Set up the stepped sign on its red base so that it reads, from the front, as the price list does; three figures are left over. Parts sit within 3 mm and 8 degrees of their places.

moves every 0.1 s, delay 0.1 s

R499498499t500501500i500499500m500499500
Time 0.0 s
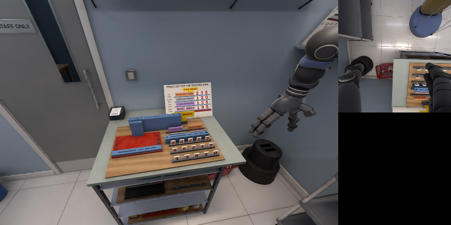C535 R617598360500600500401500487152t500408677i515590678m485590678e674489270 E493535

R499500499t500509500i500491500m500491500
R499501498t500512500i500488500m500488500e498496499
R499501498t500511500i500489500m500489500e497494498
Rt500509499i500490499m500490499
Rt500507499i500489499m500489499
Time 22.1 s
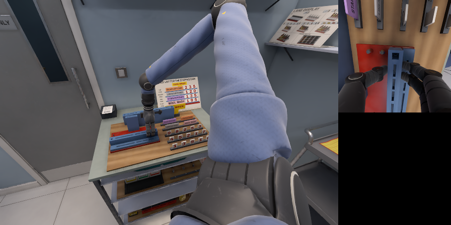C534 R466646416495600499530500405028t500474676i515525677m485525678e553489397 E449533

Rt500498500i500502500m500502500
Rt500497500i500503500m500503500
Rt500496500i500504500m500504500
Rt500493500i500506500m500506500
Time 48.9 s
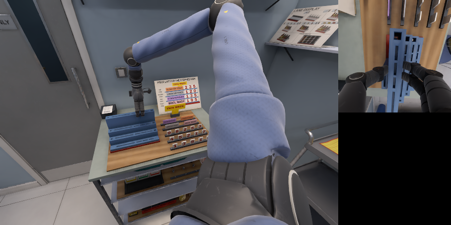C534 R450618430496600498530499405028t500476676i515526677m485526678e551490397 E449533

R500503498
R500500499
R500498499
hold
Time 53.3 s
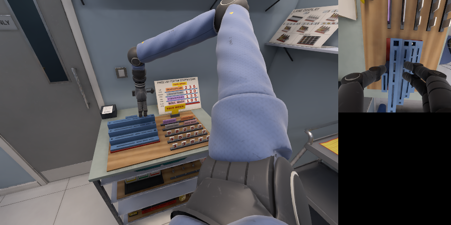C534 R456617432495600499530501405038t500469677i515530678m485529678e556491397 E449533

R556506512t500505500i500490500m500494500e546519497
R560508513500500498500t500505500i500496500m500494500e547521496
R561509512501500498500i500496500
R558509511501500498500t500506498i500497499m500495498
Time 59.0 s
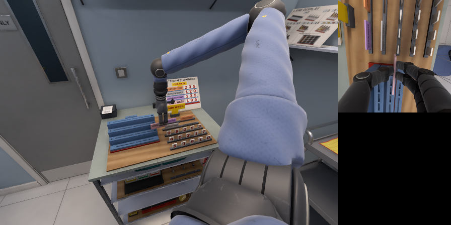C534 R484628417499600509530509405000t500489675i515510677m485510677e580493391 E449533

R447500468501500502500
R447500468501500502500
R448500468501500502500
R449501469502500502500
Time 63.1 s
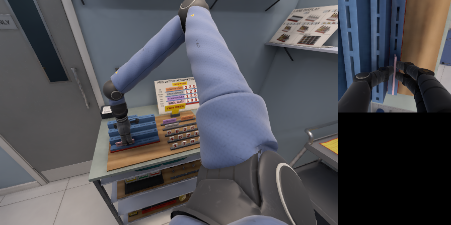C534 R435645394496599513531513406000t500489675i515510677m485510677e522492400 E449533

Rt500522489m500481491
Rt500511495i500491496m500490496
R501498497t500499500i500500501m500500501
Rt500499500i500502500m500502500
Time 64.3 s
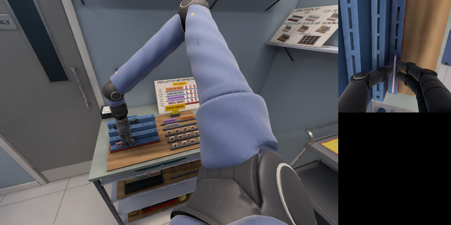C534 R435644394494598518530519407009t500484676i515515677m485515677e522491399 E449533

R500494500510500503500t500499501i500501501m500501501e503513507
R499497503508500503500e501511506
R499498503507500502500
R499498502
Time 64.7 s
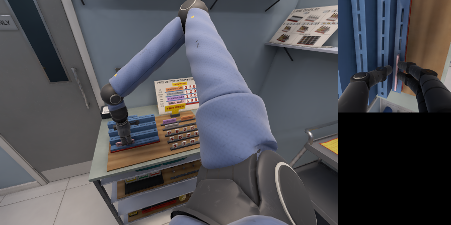C534 R435642395490595531528532410011t500483677i515516678m485516678e522493400 E449533

R499497499
R502491496
R506485494t500498500i500501500m500501500
R518482492498500500500
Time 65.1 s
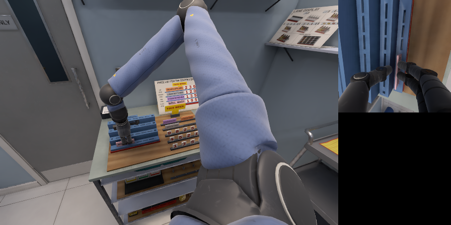C534 R435640395490594533529535411012t500482677i515516678m485517678e521492399 E449533

R533483491496500499500t500499500
R549489494494500498500e563510504
R559496497492500497500e575520504
R562501499492500497500e579527502
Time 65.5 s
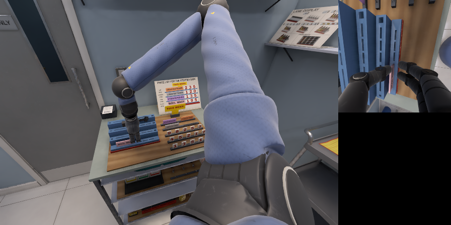C534 R452635393491596527529528409014t500481677i515517678m485517678e540491400 E449533

R561501499492500497500e578532498
R556500498493501496500e573534496
R552500497493501496500e568539494
R546500498494500497500e560539491
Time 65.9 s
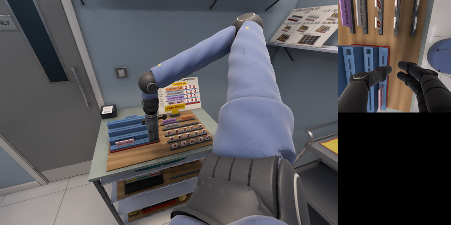C534 R477635392494599516530517406014t500481677i515517678m485517678e573503398 E449533

R537500499495500497500e548535492
R531500499496500497500
R528500499497500497500
R527500498497500497500
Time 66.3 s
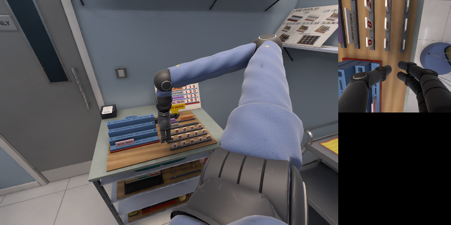C534 R493636392496600508530509405014t500481677i515517678m485517678e596520395 E449533

R522501498
R516503499499501498500
R512504499499500498500e511518496
R511503499499500498500e509507495
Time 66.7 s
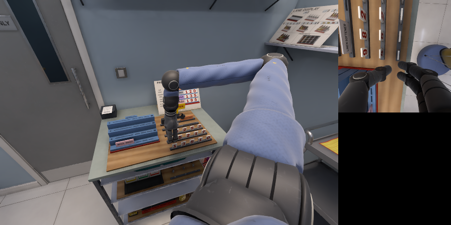C534 R501637392498600505530505405014t500481677i515517678m485517678e607536392 E449533

R510502499499500499500e511504493
R510503499498500499500e509503494
R511504499
R508508499e506491494
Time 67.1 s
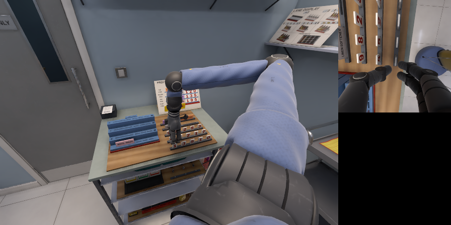C534 R506639392500600502530503405014t500481677i515517678m485517678e611537389 E449533

R504513498e498484497
R501510498e497480498
R499503499e496479498
Re498481497
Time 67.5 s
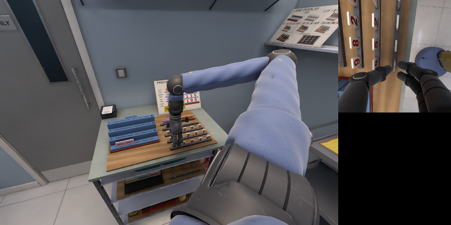C534 R508644392500600502530502405014t500481677i515517678m485517678e611532388 E449533

R500498499e496483497
R500499498e500489497
Re501495498
hold
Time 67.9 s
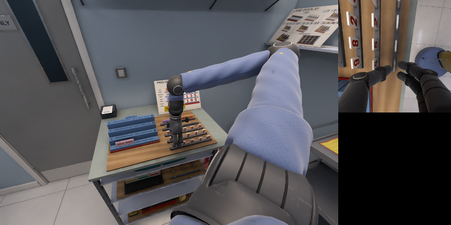C534 R508644392500600502530502405014t500481677i515517678m485517678e610526388 E449533

hold
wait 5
R499502499499501500500e498498500
R499507499e495494501
R500509499e493493501
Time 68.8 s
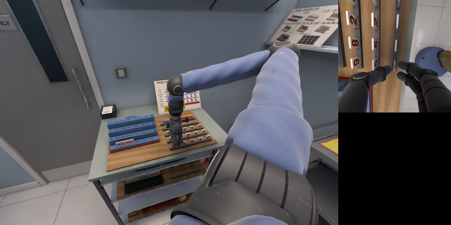C534 R508645392500600502530502405014t500481677i515517678m485517678e609525388 E449533

R500509499t500501500i500499500m500499500e494494501
R500506499t500504499i500497499m500496499e497497500
R500503499t500503500i500496500m500496500
Rt500505500i500495500m500494500
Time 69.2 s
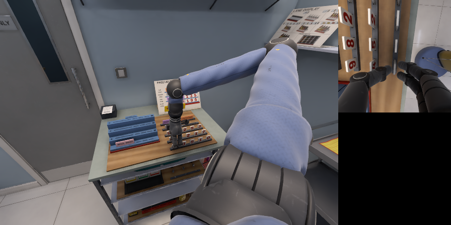C534 R508649392500600501529501404012t500482677i515517678m485516678e607522389 E449533

Rt500504500i500496500m500495500
R500499498t500505500i500495500m500494500
Rt500500501i500495500m500495500
Rt500506498i500496499m500495498
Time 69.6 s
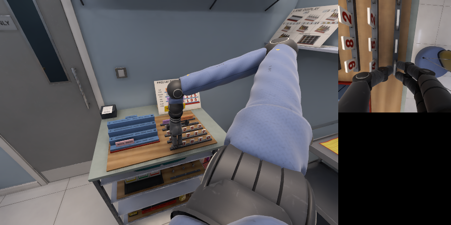C534 R508649392500600501529501404003t500487677i515512678m485511679e607522389 E449533

Rt500516492i500489495m500488494
Rt500526486i500482491m500482490
R499498499t500527485i500481490m500480490
R499491499i500480490m500479490
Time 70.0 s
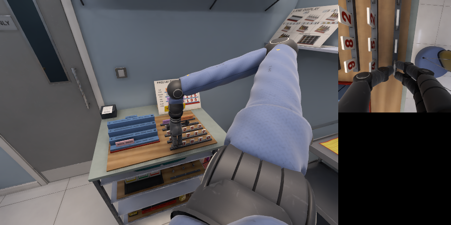C534 R508649392500600501529501404000t500488676i515510678m485509678e607523389 E449533

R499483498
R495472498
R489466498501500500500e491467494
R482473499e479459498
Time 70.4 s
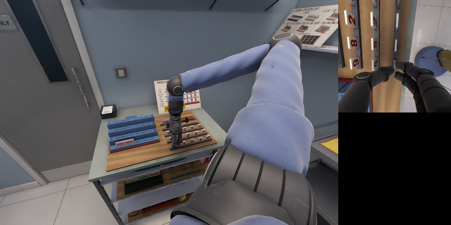C534 R507643392500600502529502404000t500488676i515510678m485509678e607518387 E449533

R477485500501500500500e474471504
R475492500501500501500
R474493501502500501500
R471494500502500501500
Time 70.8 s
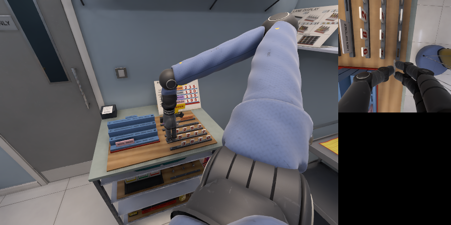C534 R498635393500600504530503405000t500495673i515506676m485505676e596503389 E449533

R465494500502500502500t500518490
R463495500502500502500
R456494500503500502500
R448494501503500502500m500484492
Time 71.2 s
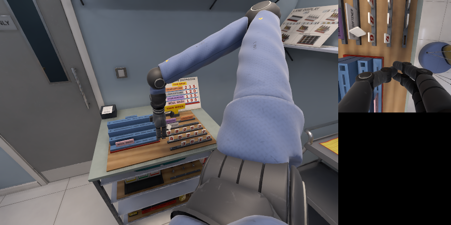C534 R484634393499600507530507405000t500496673i515504675m485504676e579495392 E449533

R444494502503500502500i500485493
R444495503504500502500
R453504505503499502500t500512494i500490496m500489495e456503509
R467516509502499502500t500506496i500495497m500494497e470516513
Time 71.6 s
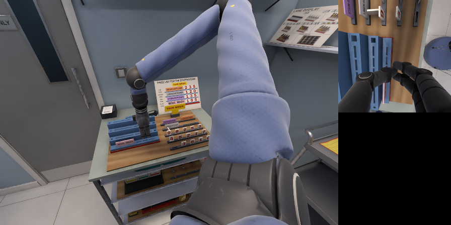C534 R460632394498599512530512405000t500496673i515504675m485504676e551485395 E449533

R483520511501500502500t500501499i500499499m500498499e483518512
R493516509t500496501i500504501m500503501
R498510504t500495502i500505502m500504502
Ri500504502
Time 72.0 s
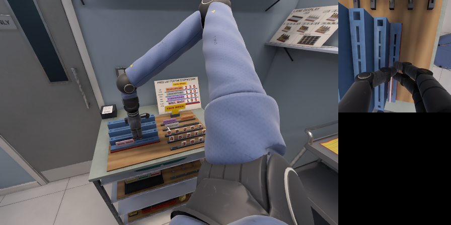C534 R451640398497599513530513406000t500494673i515506676m485505676e540490398 E449533

R500500499i500502501m500502501
Rt500505498i500495498m500495498
Rt500516492i500487494m500487494
Rt500523487i500481491m500481490
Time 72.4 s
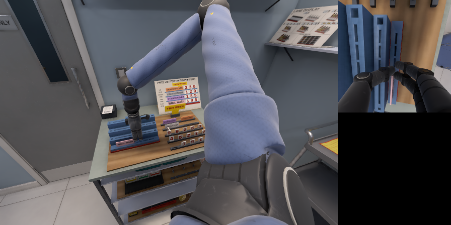C534 R450641399496599513530514406000t500491675i515509677m485507678e540491399 E449533

Rt500517491i500486494m500486493
Rt500510495i500492497m500491496
Rt500504498i500497499m500496498
Rt500498500i500502500m500501500
Rt500494502i500505502m500504502
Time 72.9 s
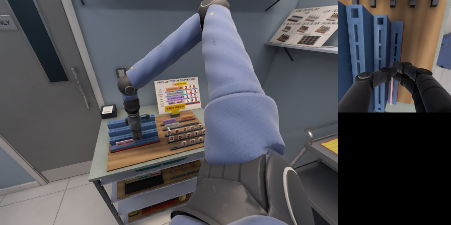C534 R450641399496599513530514406000t500495673i515505676m485505676e540491399 E449533

R501499499m500503501
hold
R501498498t500505498i500496498m500496498
Rt500516492i500487494m500488494
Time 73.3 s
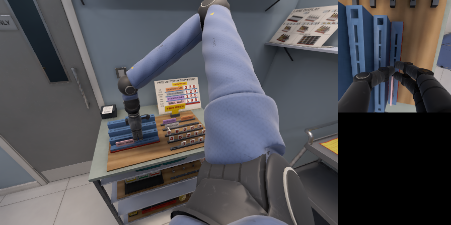C534 R451641399496599513530514406000t500490675i515509678m485508677e540491399 E449533

Rt500524487i500481490m500481491
R500497498t500520489i500484492m500484492
R501492496t500513493i500490495m500489495
R504486496t500509495i500493497m500492496
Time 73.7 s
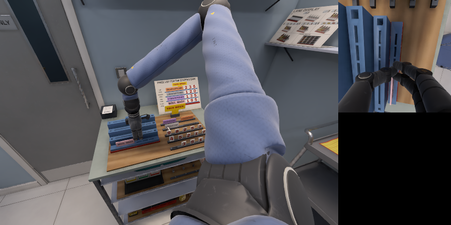C534 R451640399496599513530514406000t500496673i515504675m485504676e541491399 E449533

R513481499499500500500t500501498i500500499m500499499
R523481505t500490502i500509502m500510502
R534486515498500499500t500484503i500515503m500515503
R542492524497500498500m500514503
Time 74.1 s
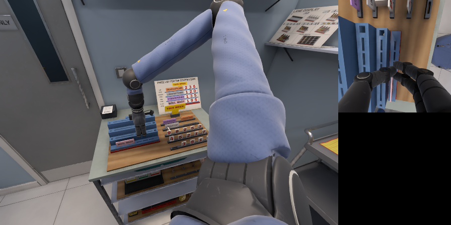C534 R458634400496599512530513405000t500491673i515508676m485508677e550489397 E449533

R546496529496501498500t500491502i500508501e554521498
R547496530497501498500t500497501m500503500e553524496
R547496531497500498500
R547496530497500498500i500499500
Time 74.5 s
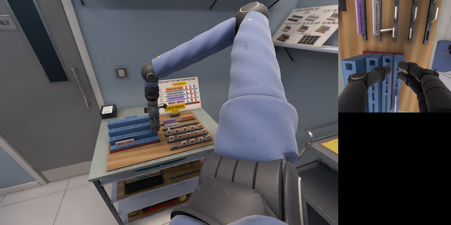C534 R478632413497600506530507405017t500479676i515519678m485519679e574496395 E449533

R546496529497500497500t500501500m500499500
R542499527498500497500
R532508520499501498500
R522516513t500501501m500499500
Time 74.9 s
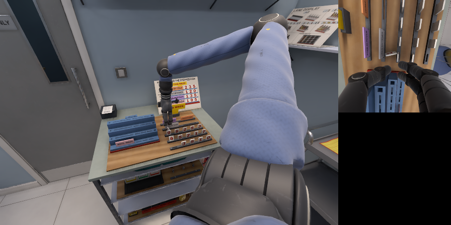C534 R496632425499600501530501405016t500480676i515518678m485519678e591504391 E449533

R511517506500500498500
R503512501
R500506499
hold
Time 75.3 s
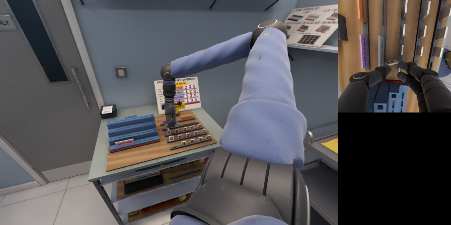C534 R500639427501600500529500404015t500481677i515518678m485518678e593509392 E449533

hold
R501499499
hold
hold
